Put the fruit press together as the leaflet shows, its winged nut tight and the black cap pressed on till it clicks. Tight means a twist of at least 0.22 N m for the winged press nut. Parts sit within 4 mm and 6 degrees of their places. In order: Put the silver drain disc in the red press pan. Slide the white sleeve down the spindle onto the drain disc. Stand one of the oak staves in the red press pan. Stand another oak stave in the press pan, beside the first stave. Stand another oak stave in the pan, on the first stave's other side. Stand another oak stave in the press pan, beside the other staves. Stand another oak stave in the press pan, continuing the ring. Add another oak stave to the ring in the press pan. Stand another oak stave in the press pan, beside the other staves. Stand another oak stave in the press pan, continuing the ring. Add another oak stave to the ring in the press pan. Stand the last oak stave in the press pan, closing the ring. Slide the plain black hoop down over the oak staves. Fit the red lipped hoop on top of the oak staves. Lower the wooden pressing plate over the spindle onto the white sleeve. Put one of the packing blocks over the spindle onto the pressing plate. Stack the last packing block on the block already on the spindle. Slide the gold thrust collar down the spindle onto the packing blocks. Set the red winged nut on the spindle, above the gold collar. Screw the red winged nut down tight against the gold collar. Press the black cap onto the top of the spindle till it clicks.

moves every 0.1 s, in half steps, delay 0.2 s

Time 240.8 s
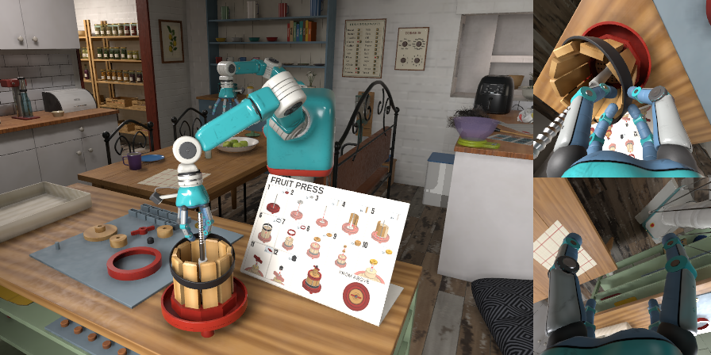C518 R454574737500600500484500401126t500427623i572500623m500572623r428500623e507523787 L458608475509598483410516541025t500520623i519500622m500482623r478500623e512526513

L503504497t500504500i499500500m500501500r497500500
L502506501t500495500i493500498m500507498r506500500
L499512502502500501500t500491500i491500497m500510497r509500499
L499518502t500492499r510500498
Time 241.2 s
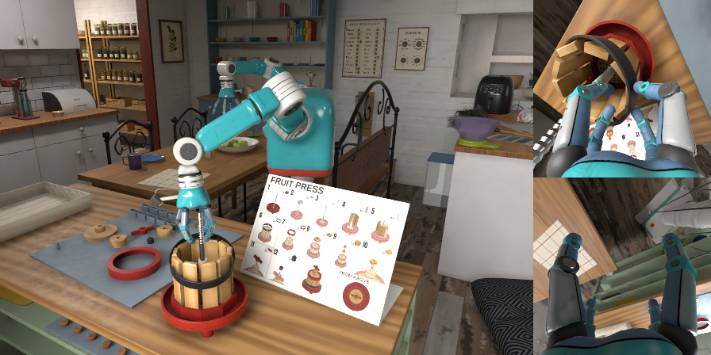C518 R454574737500600500484500401126t500427623i572500623m500572623r428500623e507523787 L458608474510598482410516541040t500530622i523500623m500477623r472500621e512526513

L502522501502500501500m500504498
L502522499504500501500
L503524497506500502500r508500498
L503526497506500502500m500502499r509500497
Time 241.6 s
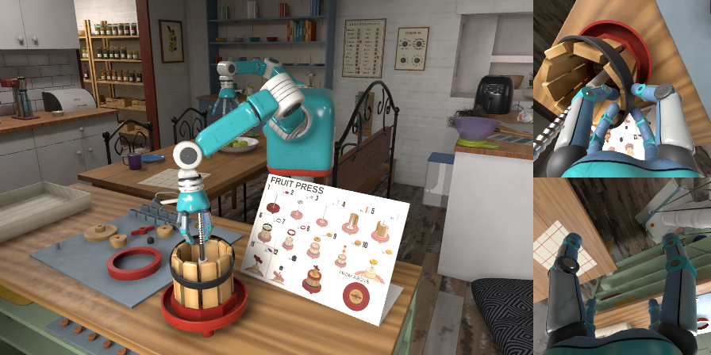C518 R454574738500600500484500401126t500427623i572500623m500572623r428500623e507523787 L458612475509598484410515541026t500525622i515500620m500486620r474500622e511527513

L503528497506500502500t500495499i497500499m500504499r511499497
L502526499508500502500t500494498i496500498m500505498r511499496
L502528501508500502500t500492498i494500498m500506498r512499496
L500530500508500502500t500492497i494500497m500506497r512499495
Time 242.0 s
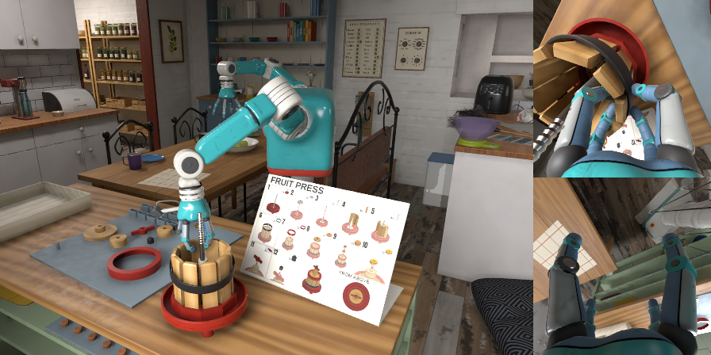C518 R454574737500600500484500401126t500427623i572500623m500572623r428500623e507523787 L458617476507599489410512542026t500525622i515500620m500485620r475500622e509529512

L499530502505500504500r512499496
L501530502506500502500i495499498r512499496
L499528504504500501500r512499496
L499526504502500501500i495499499r511499496
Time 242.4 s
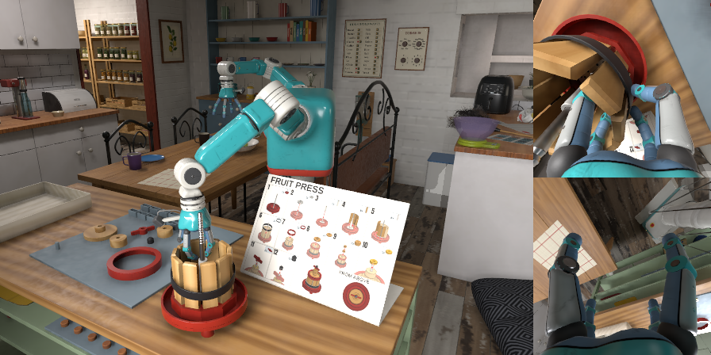C518 R454574737500600500484500401126t500427623i572500623m500572623r428500623e507523787 L458622476506600494410508542024t500524622i514500620m500486620r476500622e507531512

L499522504502500501500i495499498r511499496
L499518504i495499498r511499496
L499512502i495499498r511498496
L499506502i495499498m500505498r511498496
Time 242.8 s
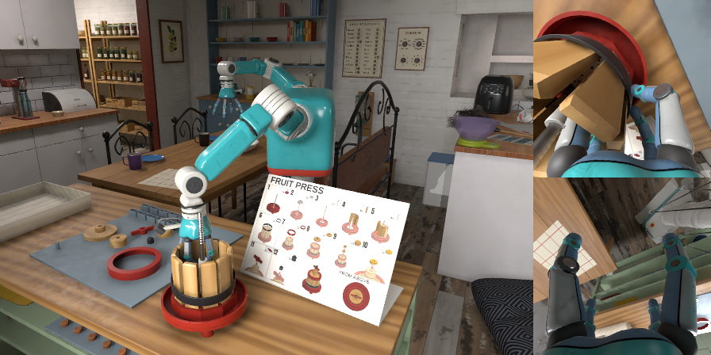C518 R454574737500600500484500401126t500427623i572500623m500572623r428500623e507523787 L458628477505600496409506542023t500523622i514500620m500487620r477500622e506534511

Li495499498r511498496
Li495498498r511498496
Lt500495498i496499498m500503499r508498497
Lt500498499i499500499m500501499r503499499
Lt500501500i501500500m500499500r499500500
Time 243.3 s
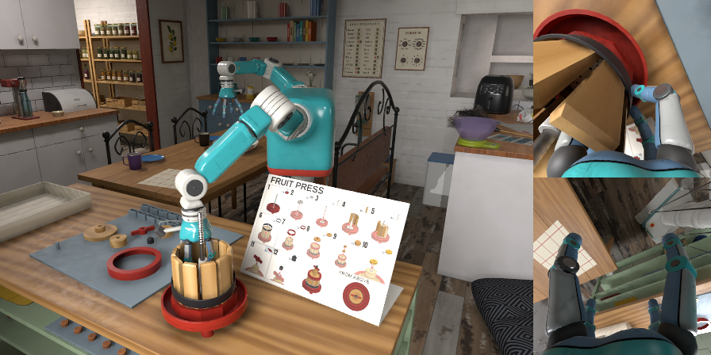C518 R454574737500600500484500401126t500427623i572500623m500572623r428500623e507523787 L458629477505600496409506542023t500523622i514500620m500487620r477500622e505534511

Lt500502500i502500500m500498500r498500500
Lt500502500
Li502500500m500498500
Lt500500501i508500502m500492502r499500501
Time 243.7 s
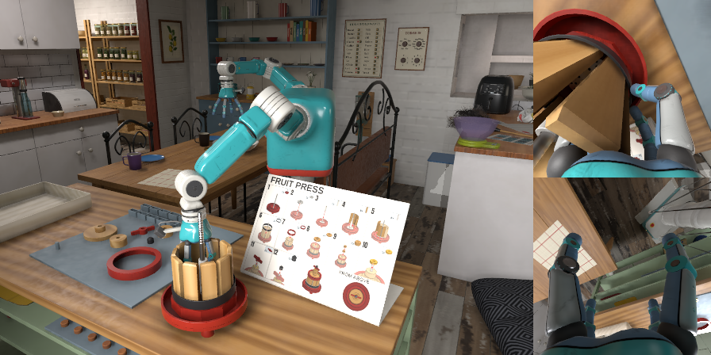C518 R454574737500600500484500401126t500427623i572500623m500572623r428500623e507523787 L457629477505600496410506542026t500525622i515500620m500485620r476500622e505534511

Lt500500501i509500503m500491503r499500501
Li508500503m500491503r499500501
Lt500501501i505500502
L500494500t500501500i503500501r499500500
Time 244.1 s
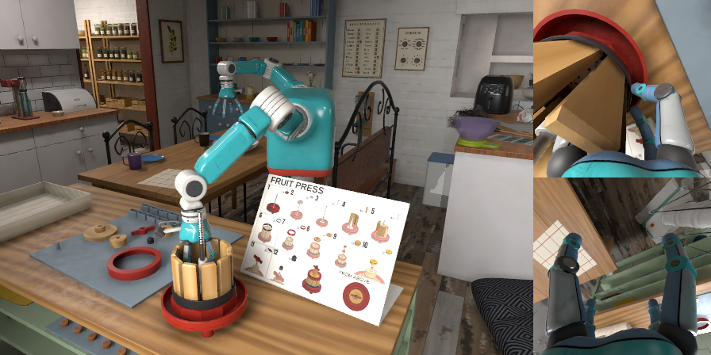C518 R454574737500600500484500401126t500427623i572500623m500572623r428500623e507523787 L457629477505600496410506542034t500526623i522500622m500478622r474500623e505535511

L500474500i502500500m500498500
L502450501
L502428499m500499500
L500414500t500502500i502500500m500498500r498500500
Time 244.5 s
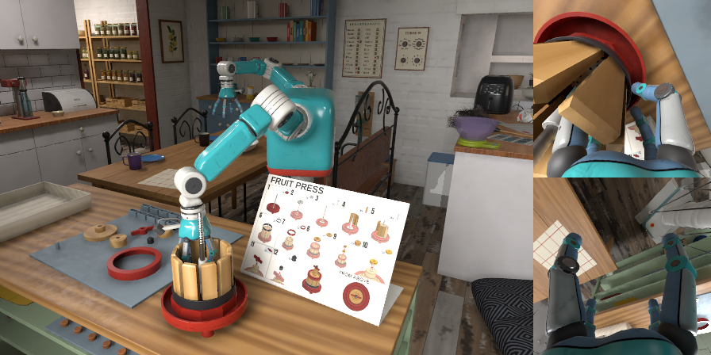C518 R454574737500600500484500401126t500427623i572500623m500572623r428500623e507523787 L457628477505600496410506542039t500526623i526500623m500474623r474500623e506534511

L497408503500498500500
L487410509502496501500e524482505
L460446524505488504500
L433488539507478506500
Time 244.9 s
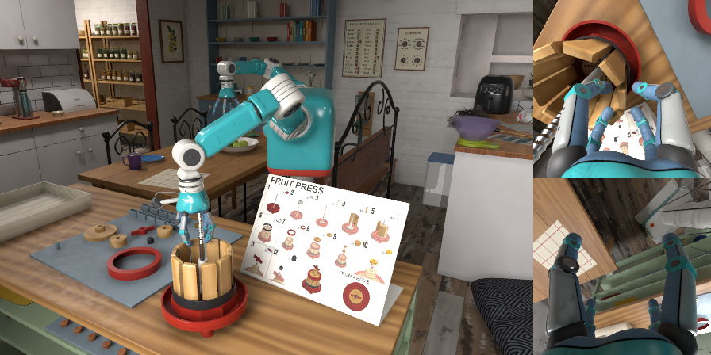C518 R454574737500600500484500401126t500427623i572500623m500572623r428500623e507523787 L457610477505600496409506542042t500528623i527500623m500473623r472500623e511527513

L425528545507472506500
L427550544509472507500
L432560541508472509500
L435564540508474509500
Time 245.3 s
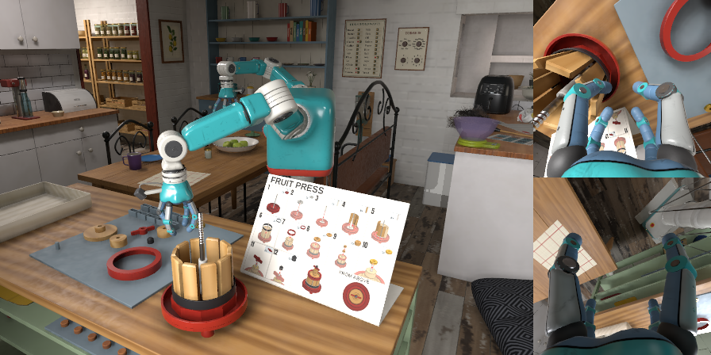C518 R454574737500600500484500401126t500427623i572500623m500572623r428500623e507523787 L443608486501600501404501526043t500528623i528500623m500472623r472500623e507530512

L435566538508474509500
L437564538506474508500
L439566539506474508500
L444566536507474506500
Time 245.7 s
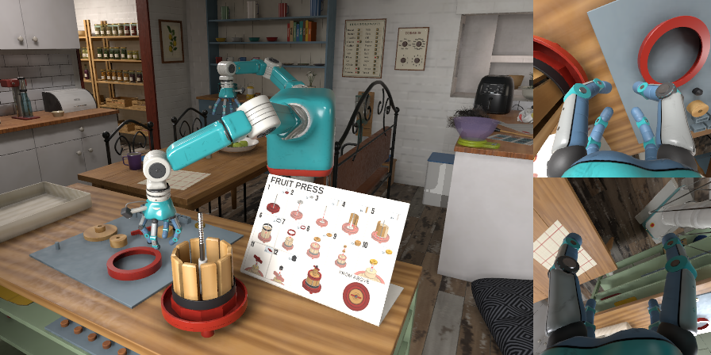C518 R454574737500600500484500401126t500427623i572500623m500572623r428500623e507523787 L428622494495600507400494506043t500529623i528500623m500472623r472500623e496540512

L462560523505484504500
L482552512501492502500
L495528503
L500508500499500502500
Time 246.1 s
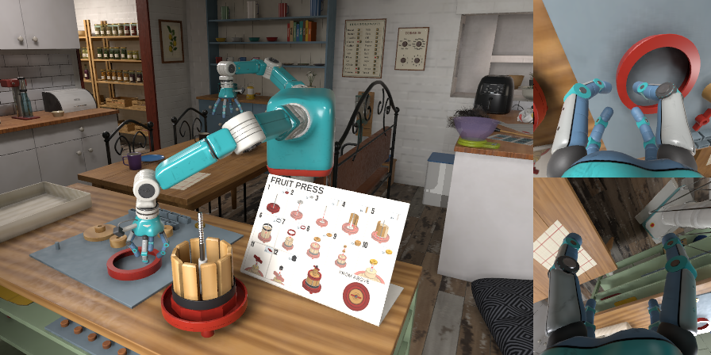C518 R454574737500600500484500401126t500427623i572500623m500572623r428500623e507523787 L417636500490599509401491491043t500529623i528500623m500472623r472500623e486551514

hold
hold
L502496501
hold
hold
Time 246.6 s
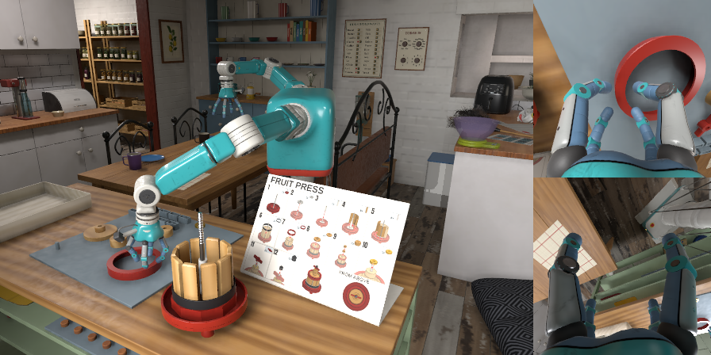C518 R454574737500600500484500401126t500427623i572500623m500572623r428500623e507523787 L417639500489599509401490491043t500529623i528500623m500472623r472500623e485553514

hold
L501516498
L499532498
L498534499
L500524500
